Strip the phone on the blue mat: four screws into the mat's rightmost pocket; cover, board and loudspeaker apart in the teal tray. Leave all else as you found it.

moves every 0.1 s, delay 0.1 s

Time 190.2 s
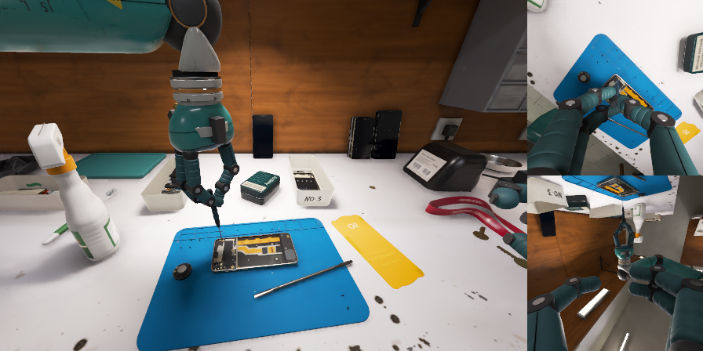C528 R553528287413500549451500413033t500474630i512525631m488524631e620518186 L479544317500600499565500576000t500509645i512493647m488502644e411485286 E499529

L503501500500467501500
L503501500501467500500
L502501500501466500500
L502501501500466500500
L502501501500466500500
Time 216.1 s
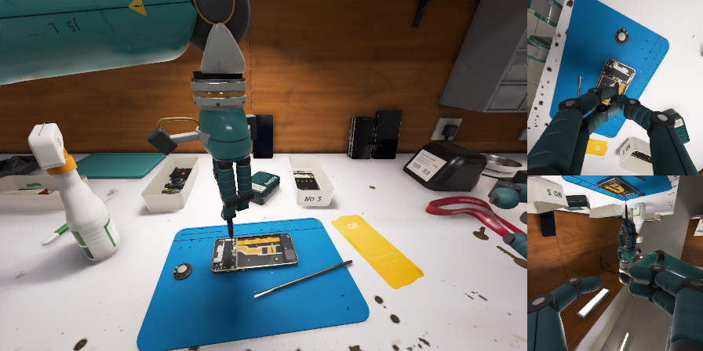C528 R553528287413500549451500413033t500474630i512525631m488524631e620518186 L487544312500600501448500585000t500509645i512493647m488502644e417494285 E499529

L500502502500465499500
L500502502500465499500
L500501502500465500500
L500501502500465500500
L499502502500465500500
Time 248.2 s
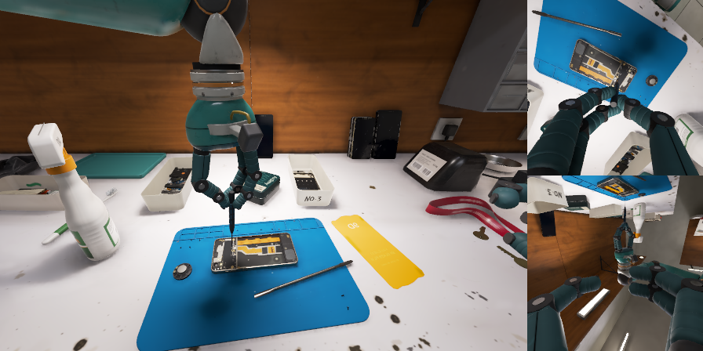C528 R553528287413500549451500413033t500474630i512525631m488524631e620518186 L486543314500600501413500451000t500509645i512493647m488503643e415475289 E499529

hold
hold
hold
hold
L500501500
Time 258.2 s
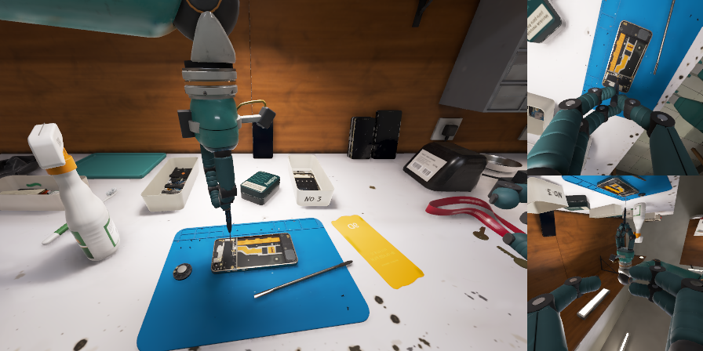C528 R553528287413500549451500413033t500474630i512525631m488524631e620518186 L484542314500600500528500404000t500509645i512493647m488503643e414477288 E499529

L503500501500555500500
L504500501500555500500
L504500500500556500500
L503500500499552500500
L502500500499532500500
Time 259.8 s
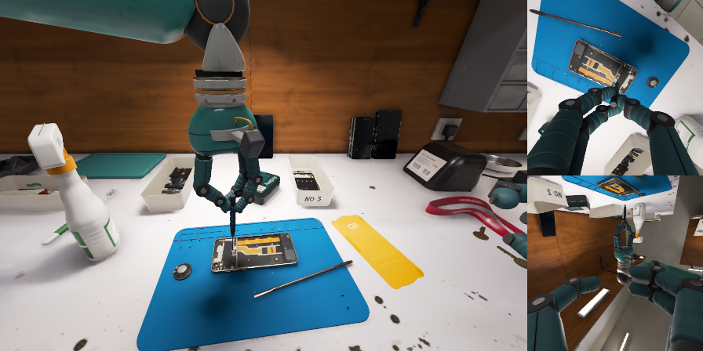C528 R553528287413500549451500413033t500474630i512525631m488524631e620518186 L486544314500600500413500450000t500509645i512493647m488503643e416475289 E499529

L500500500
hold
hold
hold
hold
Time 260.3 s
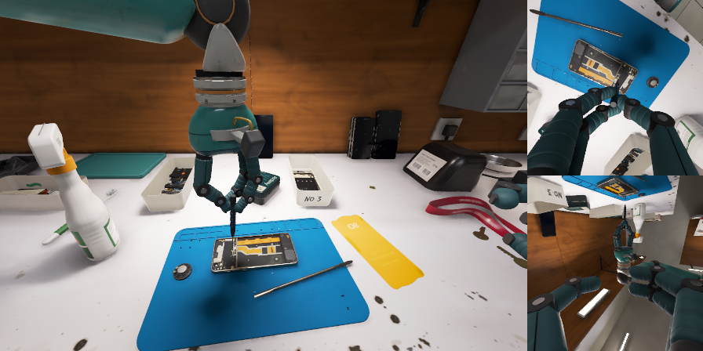C528 R553528287413500549451500413033t500474630i512525631m488524631e620518186 L486544314500600500413500450000t500509645i512493647m488503643e416475289 E499529

hold
hold
hold
hold
hold
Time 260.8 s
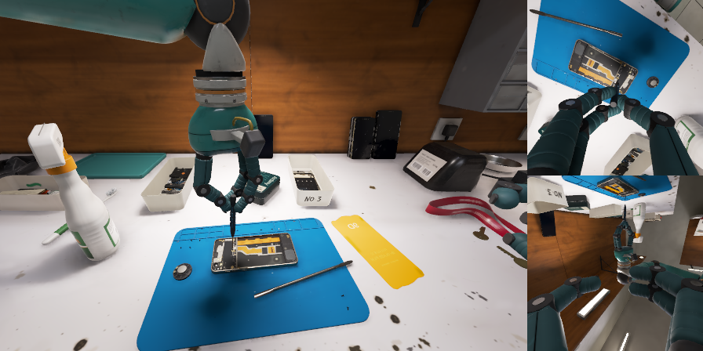C528 R553528287413500549451500413033t500474630i512525631m488524631e620518186 L486544314500600500413500450000t500509645i512493647m488503643e416475289 E499529

hold
hold
hold
hold
L500499500
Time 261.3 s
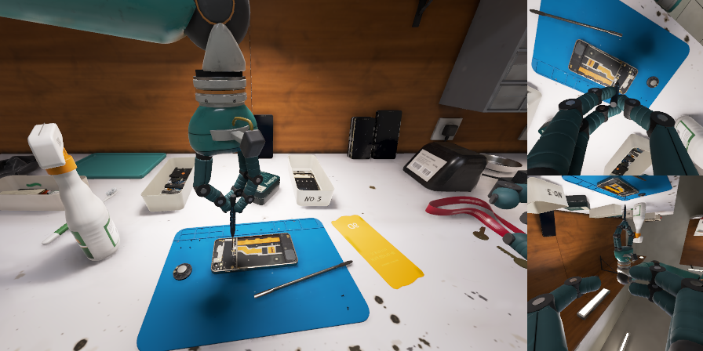C528 R553528287413500549451500413033t500474630i512525631m488524631e620518186 L486544314500600500413500450000t500509645i512493647m488503643e416475289 E499529

L500498500
L500499500
L500501500
L500502500
L500503500
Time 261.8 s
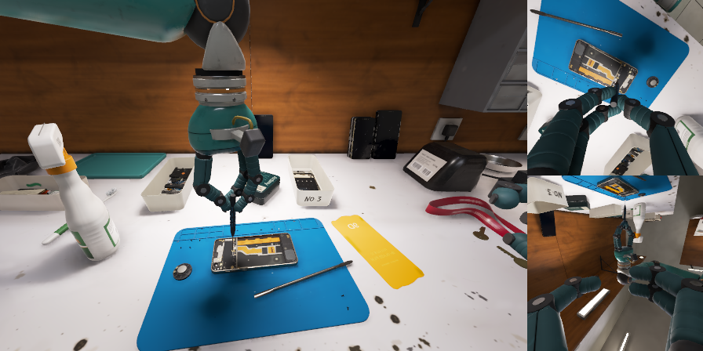C528 R553528287413500549451500413033t500474630i512525631m488524631e620518186 L486544314500600500413500450000t500509645i512493647m488503643e416475289 E499529

hold
L500500500
hold
hold
hold
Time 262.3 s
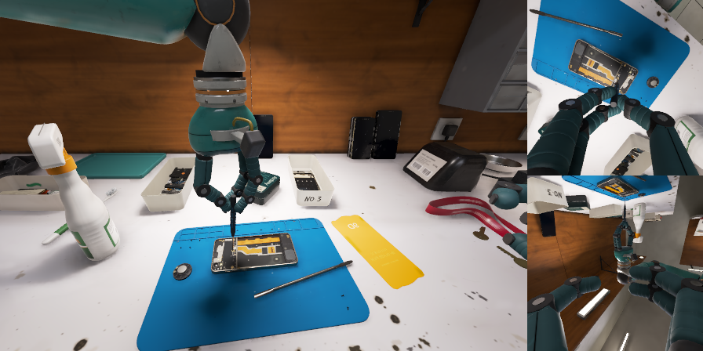C528 R553528287413500549451500413033t500474630i512525631m488524631e620518186 L486544314500600500413500450000t500509645i512493647m488503643e416475289 E499529

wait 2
L500500500500499500500
L499501501500488500500
L498501501500475500500
L498501501500468500500
L498502501500467500500
L498501500501467500500
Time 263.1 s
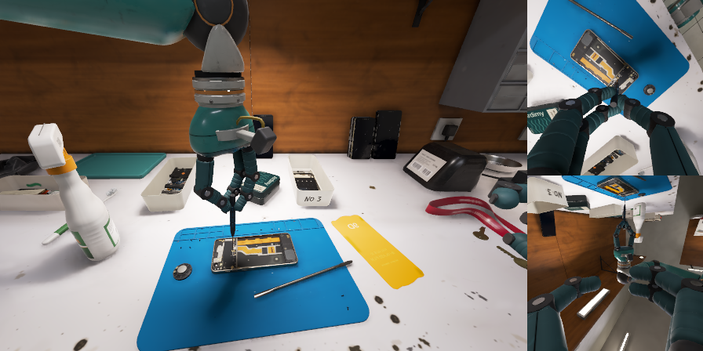C528 R553528287413500549451500413033t500474630i512525631m488524631e620518186 L486544315500600500433500426000t500509645i512493647m488503643e416476289 E499529

L498501500501466500500
L498501500500466500500
L498501500500466500500
L498502500500466500500
L497502499500467499500
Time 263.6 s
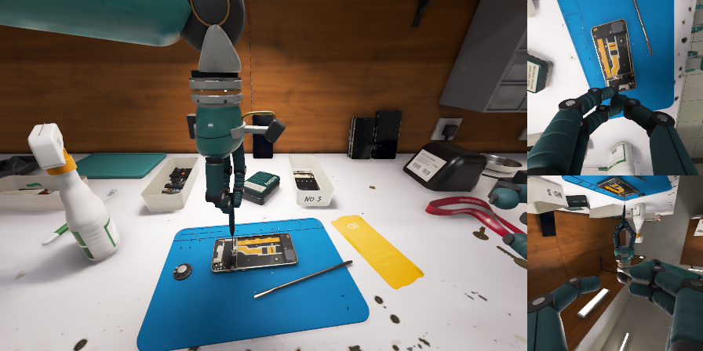C528 R553528287413500549451500413033t500474630i512525631m488524631e620518186 L485544315500600500489500401000t500509645i512493647m488503643e415477289 E499529

L497501499500467500500
L498501498500466500500
L499501497501466500500
L499501498501467500500
L499502498500467500500
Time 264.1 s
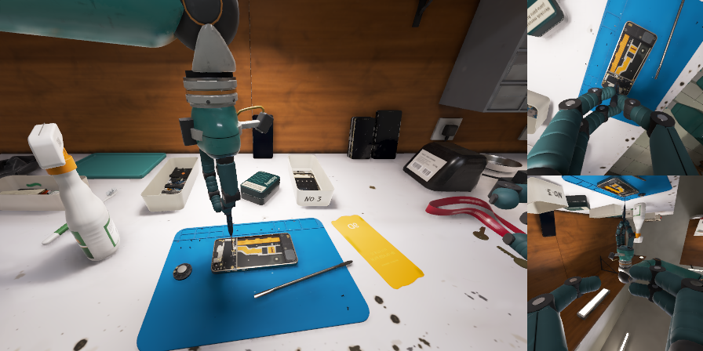C528 R553528287413500549451500413033t500474630i512525631m488524631e620518186 L484544314500600500550500414000t500509645i512493647m488503643e413479288 E499529

L500501498500466500500
L500501498500466500500
L500502498500467500500
L500501498500467500500
L501501498500467500500
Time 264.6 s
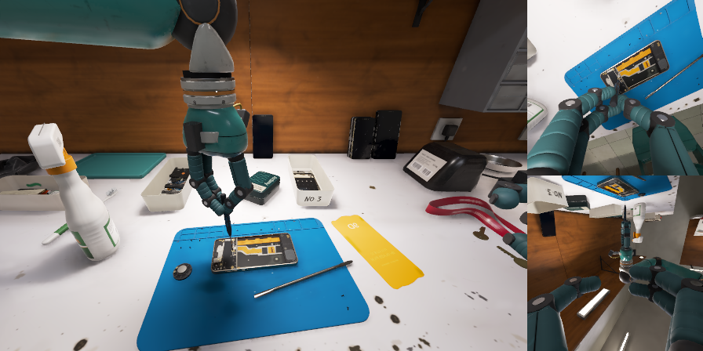C528 R553528287413500549451500413033t500474630i512525631m488524631e620518186 L483544313500600501591500460000t500509645i512493647m488503643e413481287 E499529

L501501498500466500500
L501501498500466500500
L502501497501467500500
L502502497501467500500
L502501498500466500500
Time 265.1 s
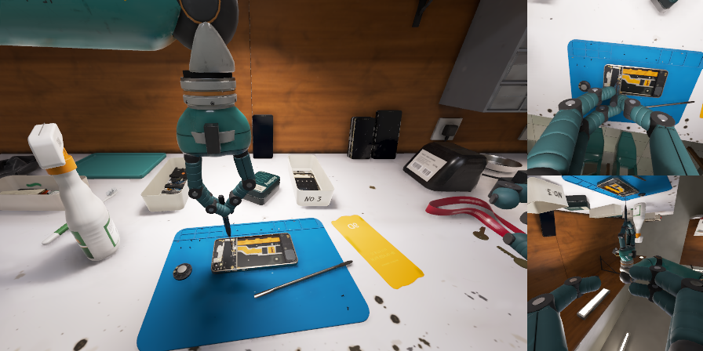C528 R553528287413500549451500413033t500474630i512525631m488524631e620518186 L484544312500600501598500521000t500509645i512493647m488503643e413483287 E499529

L502501499500466500500
L502502500500467500500
L501501499500467499500
L502501499500466500500
L502501499500466500500
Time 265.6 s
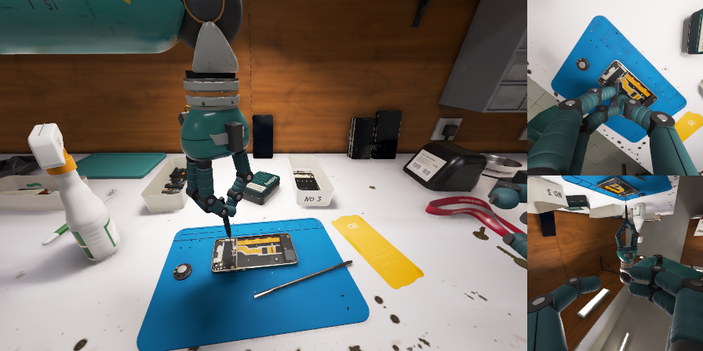C528 R553528287413500549451500413033t500474630i512525631m488524631e620518186 L485544311500600501566500575000t500509645i512493647m488503643e413486286 E499529

L503501500500467500500
L503501500501467500500
L502502500501467500500
L502501501500467500500
L503501501500466500500
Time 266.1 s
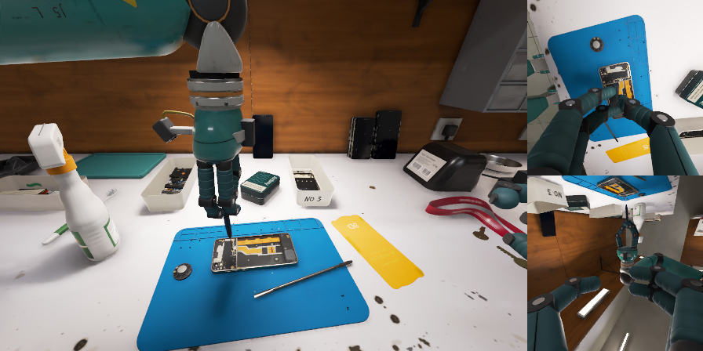C528 R553528287413500549451500413033t500474630i512525631m488524631e620518186 L486544311499600501509499600000t500509645i512493647m488503643e415489286 E499529

L503501502500466500500
L502501502500466500500
L501501502500467499500
L500501501501467499500
L501502501501466500500
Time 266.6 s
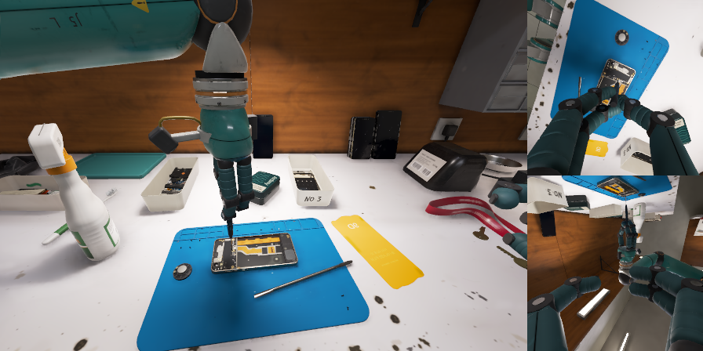C528 R553528287413500549451500413033t500474630i512525631m488524631e620518186 L487544312500600500449500586000t500509645i512493647m488503643e417492285 E499529

L501501502500466500500
L501501502500467500500
L500502503500467500500
L500501503500466500500
L500501502500466500500
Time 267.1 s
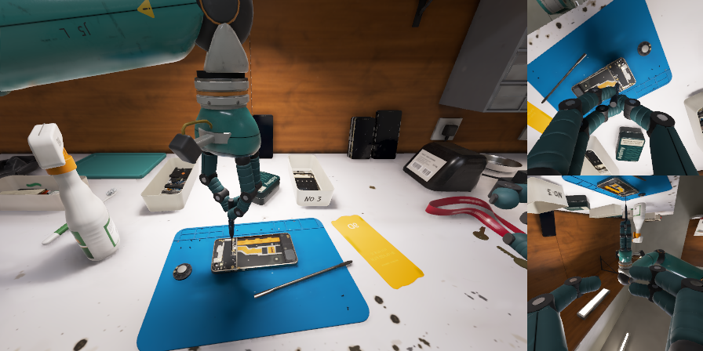C528 R553528287413500549451500413033t500474630i512525631m488524631e620518186 L487544313500600500408500539000t500509645i512493647m488503643e418496284 E499529

L500501501501468500500
L500501501501478500500
L500501501500491500500
hold
hold
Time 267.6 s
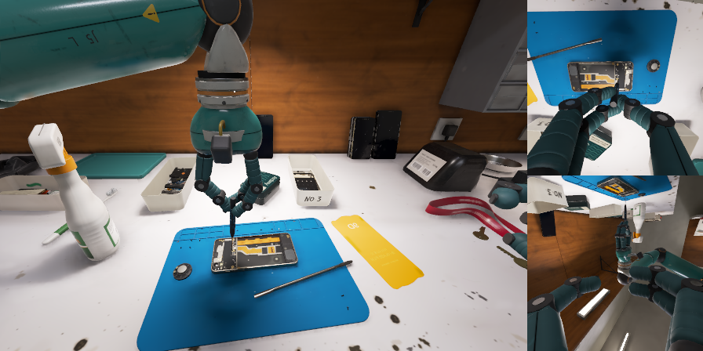C528 R553528287413500549451500413033t500474630i512525631m488524631e620518186 L487544314500600500400500494000t500509645i512493647m488503643e419499284 E499529

L500497500
L500493500500504500500
L501493499500524500500
L502497496500544500500
L501500495500554500500
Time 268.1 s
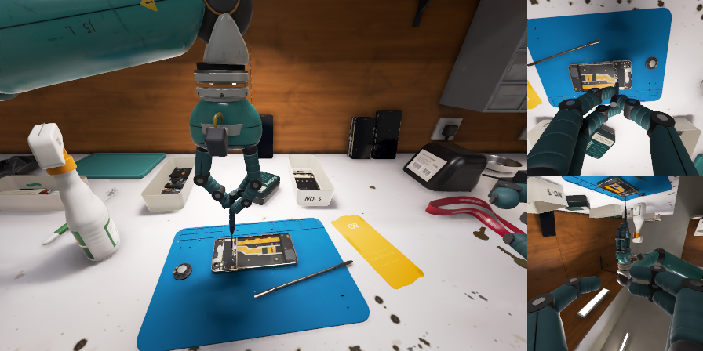C528 R553528287413500549451500413033t500474630i512525631m488524631e620518186 L487542313499600500400499509000t500509645i512493647m488503643e419497284 E499529

L499500497499555499500
L498500497499555500500
L498500497499556500500
L498499497500556500500
L497500497500555500500
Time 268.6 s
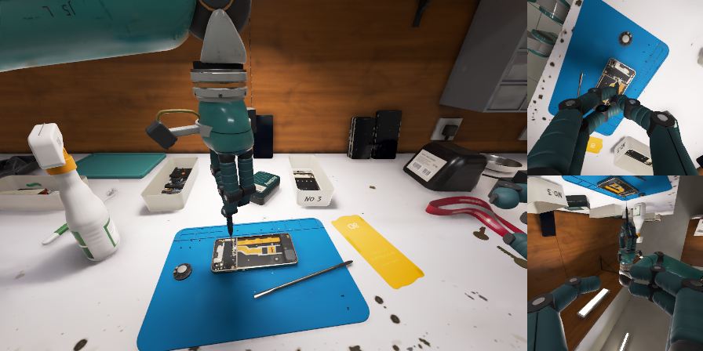C528 R553528287413500549451500413033t500474630i512525631m488524631e620518186 L487542311500600500456500590000t500509645i512493647m488503643e416491286 E499529

L497500499499555500500
L496500499499556500500
L496500500500556500500
L496500500500555500500
L497500502499555500500
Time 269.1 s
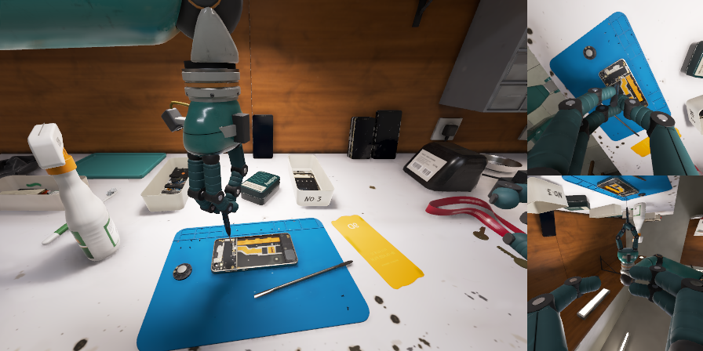C528 R553528287413500549451500413033t500474630i512525631m488524631e620518186 L485542311500600500555500583000t500509645i512493647m488503643e413486286 E499529

L497500503499556500500
L497500503500556500500
L498500503500555500500
L498500503500555500500
L499499504500556500500
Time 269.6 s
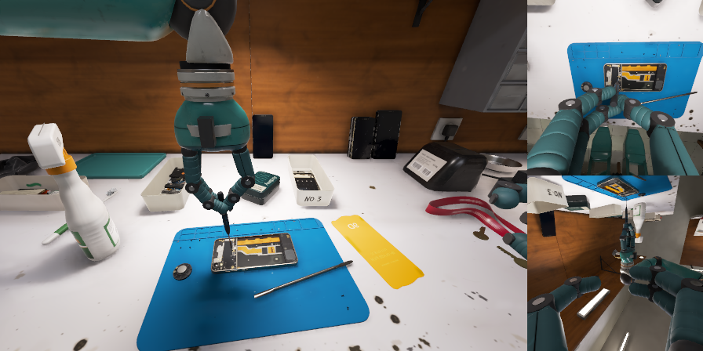C528 R553528287413500549451500413033t500474630i512525631m488524631e620518186 L483542312500600500600500495000t500509645i512493647m488503643e412481287 E499529

L500500504499556500500
L501500504499555500500
L502500503500555500500
L503500503500556500500
L503500502500556500500
